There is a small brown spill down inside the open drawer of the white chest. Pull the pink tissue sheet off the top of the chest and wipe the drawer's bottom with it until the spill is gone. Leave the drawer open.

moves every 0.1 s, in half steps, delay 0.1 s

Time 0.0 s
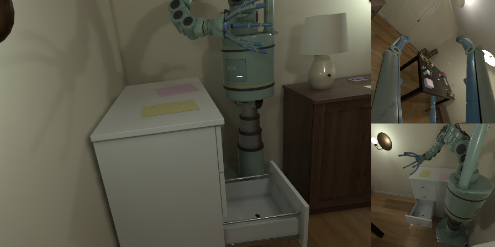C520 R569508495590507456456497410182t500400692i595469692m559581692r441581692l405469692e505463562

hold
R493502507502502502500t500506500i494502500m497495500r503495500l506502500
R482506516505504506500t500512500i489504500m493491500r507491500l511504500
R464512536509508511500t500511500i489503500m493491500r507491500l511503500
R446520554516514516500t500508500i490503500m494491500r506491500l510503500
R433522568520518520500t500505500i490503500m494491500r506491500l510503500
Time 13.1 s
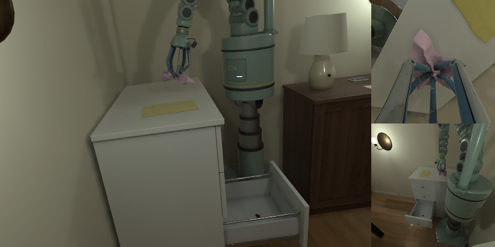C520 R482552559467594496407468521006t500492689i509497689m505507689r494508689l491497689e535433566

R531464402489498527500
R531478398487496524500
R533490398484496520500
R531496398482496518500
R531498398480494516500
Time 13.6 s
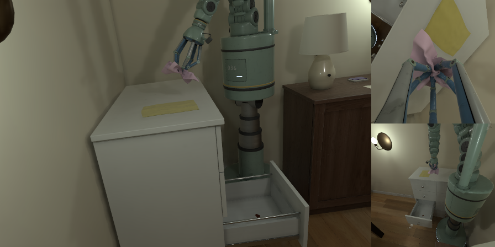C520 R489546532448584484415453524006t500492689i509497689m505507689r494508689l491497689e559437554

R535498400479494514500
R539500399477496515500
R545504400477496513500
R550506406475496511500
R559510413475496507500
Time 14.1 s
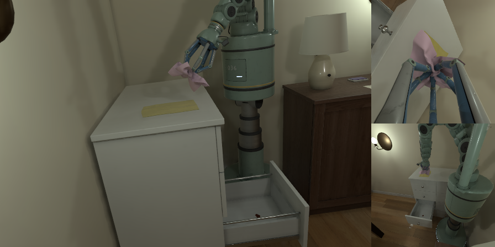C520 R500546504440573466420448531006t500492689i509497689m505507689r494508689l491497689e574446545

R565516418476494505500
R572520426478494500500
R581524435478494498500
R586528444479494496500
R591530450481492496500
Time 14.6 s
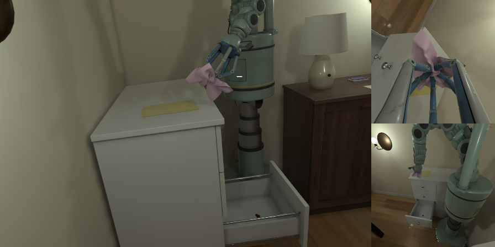C520 R520551485442564450419455537006t500492689i509497689m505507689r494508689l491497689e582453539

R594534459485492494500
R597540467487490489500m485480488
R594546474489492487500
R588552480490494485500
R583566489492494483500
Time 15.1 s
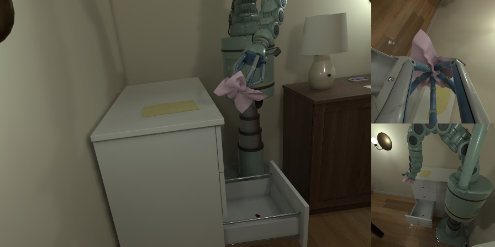C520 R545562476451563440413467536005t500492689i509497689m505507689r494508689l491497689e594463535

R574576496496496480500
R559584506500498478500
R548592515503500475500
R533596525505502475500
R523600530509504475500
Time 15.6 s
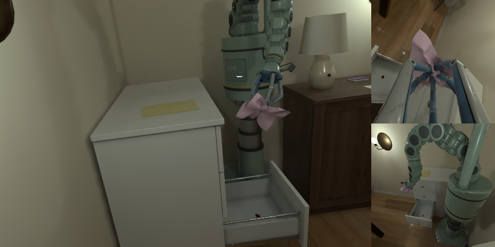C520 R561586478464571440408484537005t500492689i509497689m505507689r494508689l491497689e595478531

R512602535511504475500
R504600538511506477500t500516493
R498598538511506477500
R494598539513508476500i477508489
R493600543513508476500
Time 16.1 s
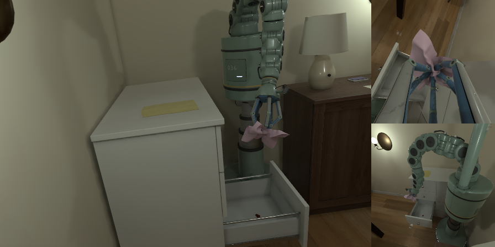C520 R563613488476583450409499542005t500492689i509497689m505507689r494508689l491497689e584495527

R493600543513508476500l524508489
R494598541513508476500
R492598541515508476500
R495598543516508478500r515479488l524508488
R492598539514510478500t500516492m485479488
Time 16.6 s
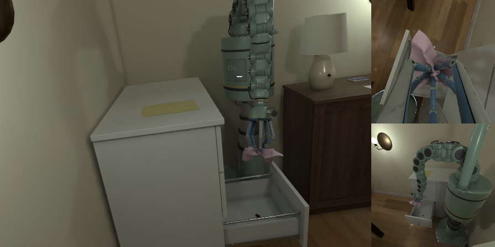C520 R562641500490593464414510550005t500492689i509497689m505507689r494508689l491497689e571515527

R494588537514510480500
R495576531510508483500
R499554524507504487500i476508488
R500532514505502491500
R499514506
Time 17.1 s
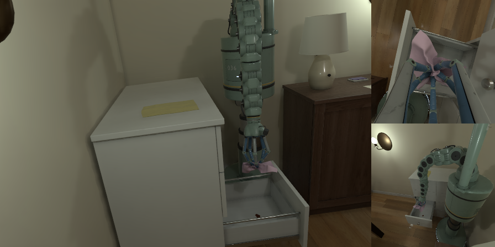C520 R562658507499596473419515556005t500492689i509497689m505507690r494508689l491497689e562530529

hold
R500500502500500498500
hold
hold
hold
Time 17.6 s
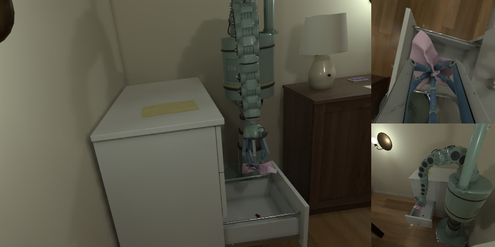C520 R562659508501596473419516556005t500492689i509497689m505507690r494508689l491497689e561530530

hold
hold
hold
hold
hold
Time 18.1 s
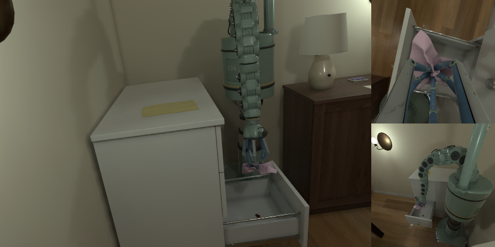C520 R562659508501596473419516556005t500492689i509497689m505507690r494508689l491497689e561530530

hold
hold
hold
hold
hold
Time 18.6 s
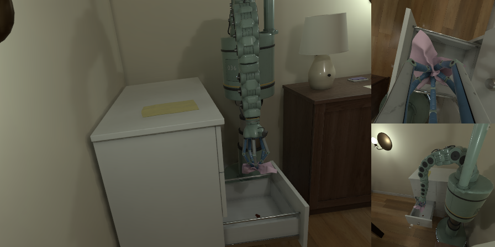C520 R562659508501596473419516556005t500492689i509497689m505507690r494508689l491497689e561530530

hold
hold
hold
hold
hold
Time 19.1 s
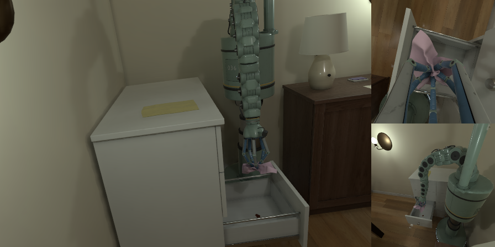C520 R562659508501596473419516556005t500492689i509497689m505507690r494508689l491497689e561530530

R500504500
R500510500e498510500
R500518500e498520500
R500528500e498528500
R500536500e498538500
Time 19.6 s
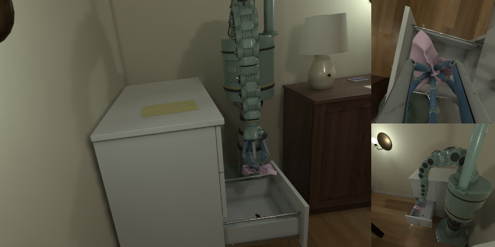C520 R562663508501596473419516556005t500492689i509497689m505507690r494508689l491497689e560534530

R500546500e500546502
R500546500e500548502
R500544500e500544502
R500540500e500542500
R500540500e500540500
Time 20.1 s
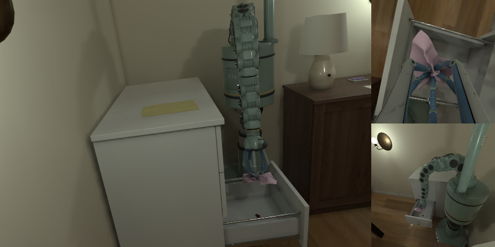C520 R562675508501596473419516556005t500492689i509497689m505507690r494508689l491497689e560546530

R500540500e500542500
R500538500e500540500
R500538500e500538500
R500538500e500538500
R500538500e500538500
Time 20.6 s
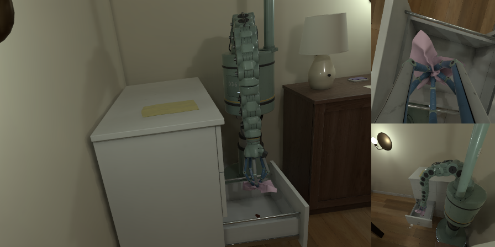C520 R562685508501596473419516556005t500492689i509497689m505507690r494508689l491497689e560557530

R500538500e500538500
R500538500e500538500
R500538500e500538500
R500538500e500538500
R500538500e500538500
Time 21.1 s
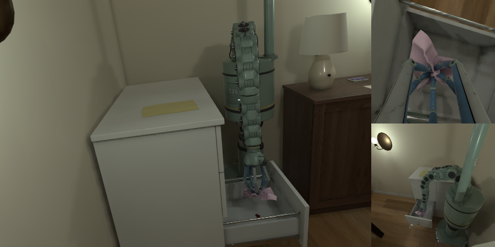C520 R562695508501596473419516556005t500492689i509497689m505507690r494508689l491497689e560567530

R500538500e500538500
R500538500e500538500
R500536500e500536500
R500536500e500536500
R500538500e500538500
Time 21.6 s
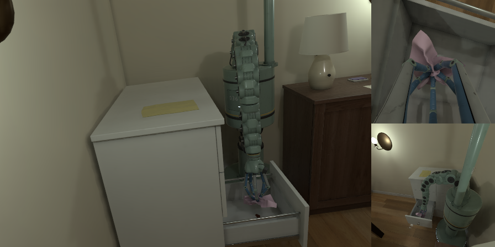C520 R562705507501596473419516556005t500492689i509497689m505507690r494508689l491497689e560577530

R500540500e500540500
R500538500e500538500
R500536500e500536500
R500536500e500536500
R500536500e500536500
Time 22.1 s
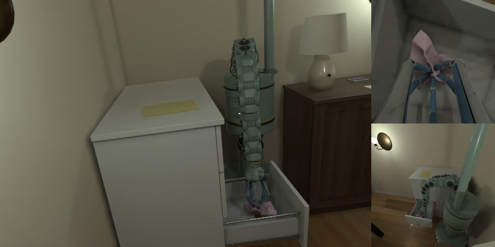C520 R562715507501596473419516556005t500492689i509497689m505507690r494508689l491497689e560587530

R500534500e500534500
R500532500e500532500
R500530500e500530498
R500524500e500524496
R500514500e502514496
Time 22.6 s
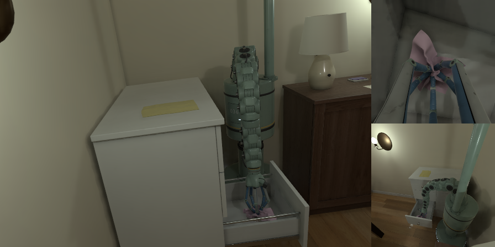C520 R562723508501596473419516556005t500492689i509497689m505507690r494508689l491497689e560595530

R500506500e498506500
Re496504502
hold
hold
hold
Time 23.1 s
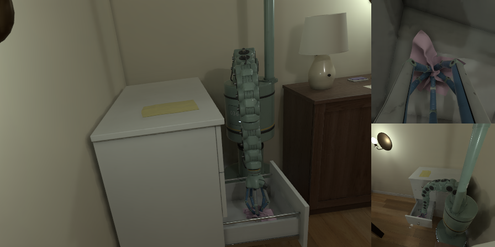C520 R562724507501596473419516556005t500492689i509497689m505507690r494508689l491497689e560596530

hold
hold
hold
R504502498
R507502493
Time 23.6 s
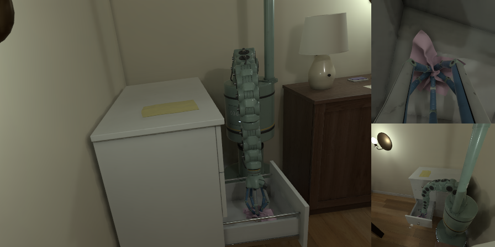C520 R562724507501596473419516556005t500492689i509497689m505507690r494508689l491497689e560596530

R513502494
R517502504
R512502519
R503502530
R485504530
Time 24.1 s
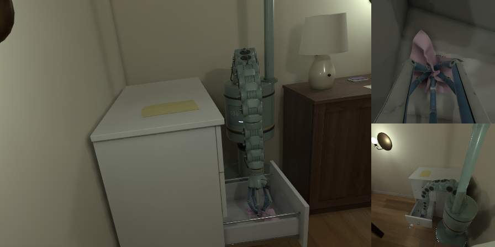C520 R565725510501596473419516556005t500492689i509497689m505507690r494508689l491497689e563596531

R466504524
R457502509
R458502485
R470502461
R488502445
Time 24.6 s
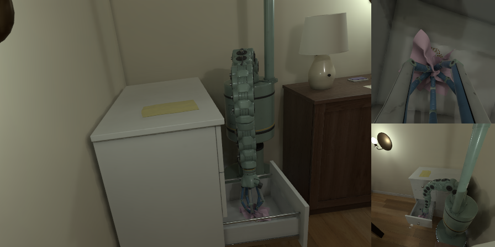C520 R556725509501596473419516556005t500492689i509497689m505507690r494508689l491497689e554597532

R511502451
R532500458
R548502479
R555502502
R547504525
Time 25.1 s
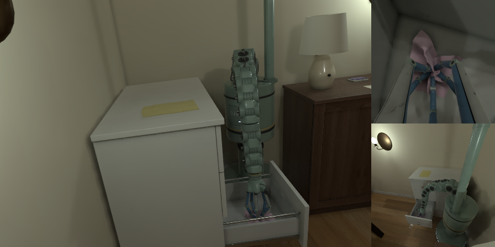C520 R564726501501596473419516556005t500492689i509497689m505507690r494508689l491497689e562597529

R533504543
R510504551
R488504552
R467504544
R450506524
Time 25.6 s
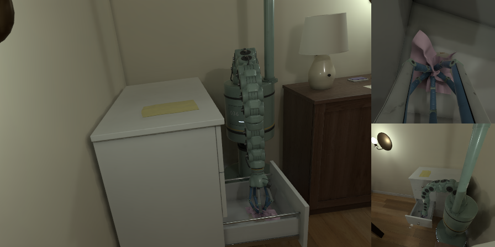C520 R565726513501596473419516556005t500492689i509497689m505507689r495507689l491497689e563597532

R446504502
R449504479
R465504460
R484504445
R510504449
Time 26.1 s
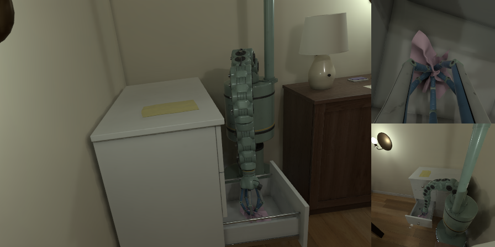C520 R556726507501596474419516556005t500492689i509497689m505507689r495508689l491497689e554597531

R531502454
R548502475
R552502498
R547504523
R533504543
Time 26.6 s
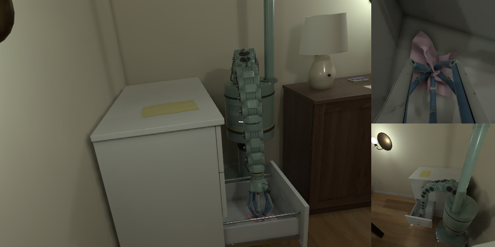C520 R566726503501596473419516556004t500492689i509497689m505507689r495507689l491497689e565597529

R510504553
R488504552
R466504542
R450504522
R450504500
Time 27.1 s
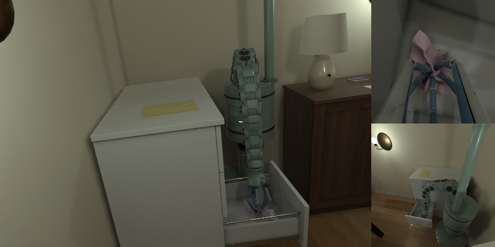C520 R562726513501596473419516556004t500492689i509497689m505507689r495507689l491497689e560597532

R463504476
R484504462
R502504460
R509504475
R507504487
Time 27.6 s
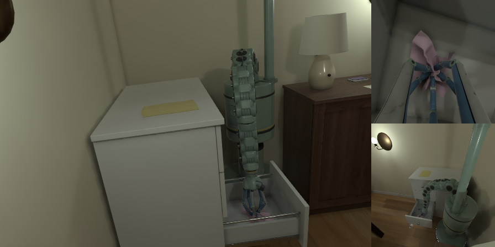C520 R559726507501596474419516557005t500492689i509497689m505507689r495508689l491497689e557597531

hold
hold
hold
R500498500500500500500
R502488500498500500500
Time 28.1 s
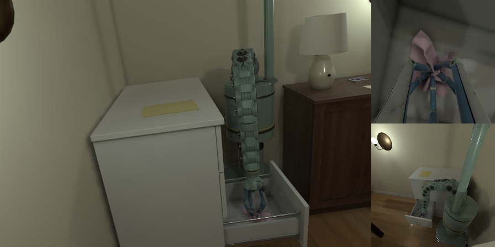C520 R560726507501597474419516557005t500492689i509497689m505507690r495508689l491497689e558597530

R504470496
R508442497498500500500
R510418499498500502500
R507402493494502505500
R504398485490502505500
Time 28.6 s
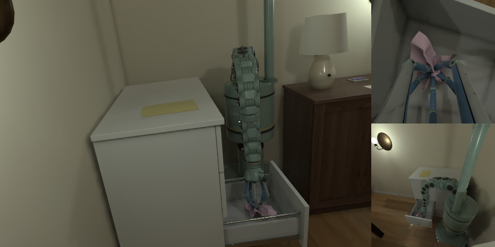C520 R561708505499595470419517556005t500492689i509497689m505507689r495508689l491497689e562581528

R500398480487500506500
R499398472483500508500
R497400470483502510500
R498400468481502510500
R496400468481502510500
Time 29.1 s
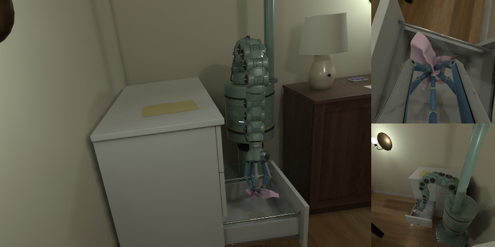C520 R561681498492589455418520554004t500492689i509497689m505507689r494508689l491497689e571559529

R496400466481502510500
R496406468483502510500
R496410468481502510500
R498434478487502508500
R498456484490502505500
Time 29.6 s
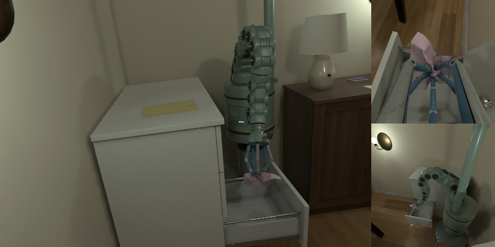C520 R560657490485580442417522552004t500492689i509497689m505507689r494508689l491497689e578542533

R499480490
R500492496498500502500
hold
hold
hold
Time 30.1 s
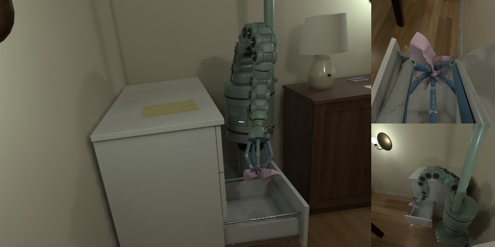C520 R559654489484579441417522551004t500492689i509497689m505507689r494508689l491497689e579540534

hold
hold
hold
hold
hold
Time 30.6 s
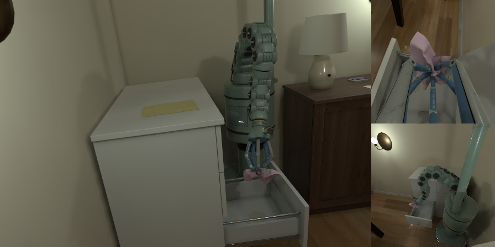C520 R559654489484579441417522551004t500492689i509497689m505507689r494508689l491497689e579540534

hold
hold
hold
hold
hold
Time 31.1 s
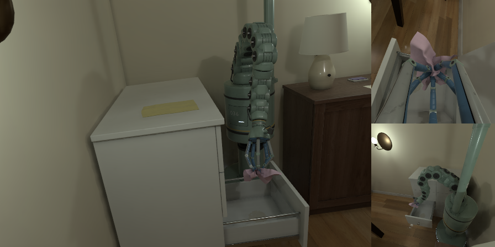C520 R559654489484579441417522551004t500492689i509497689m505507689r494508689l491497689e579540534

hold
hold
hold
hold
hold
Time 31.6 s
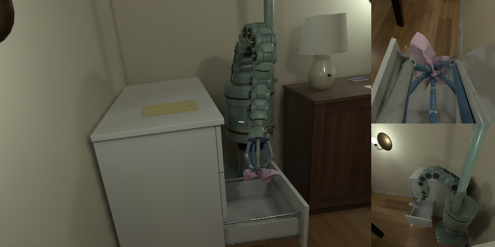C520 R559654489484579441417522551004t500492689i509497689m505507689r494508689l491497689e579540534

hold
hold
hold
hold
hold
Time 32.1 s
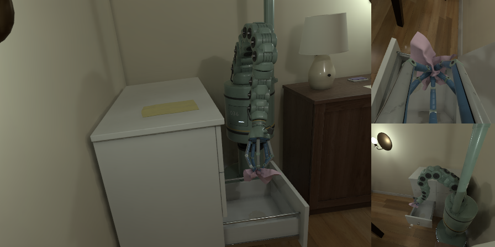C520 R559654489484579441417522551004t500492689i509497689m505507689r494508689l491497689e579540534

hold
hold
hold
hold
hold
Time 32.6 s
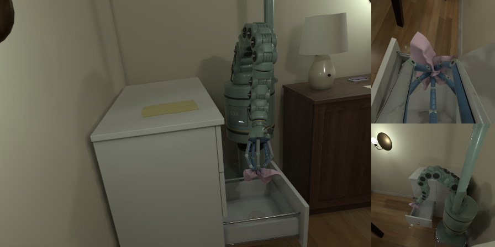C520 R559654489484579441417522551004t500492689i509497689m505507689r494508689l491497689e579540534

hold
hold
hold
hold
hold
